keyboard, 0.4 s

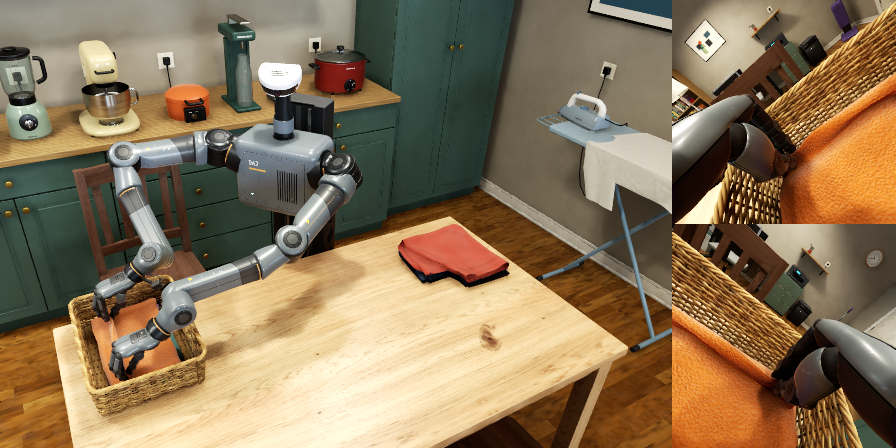R -619 1084 1216, -27 95 -13, -84 -30 -45, 0, tips 13 32 123, 23 46 123, 6 51 127, -13 48 121. L -507 1087 1018, -26 96 -14, 84 29 45, 0, tips 16 -34 124, 24 -51 125, 6 -51 125, -13 -48 121. Base. Camera 1915, 2 53 85, 100 -3 0

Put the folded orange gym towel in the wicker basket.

R> a1 f3 L> a1 f3
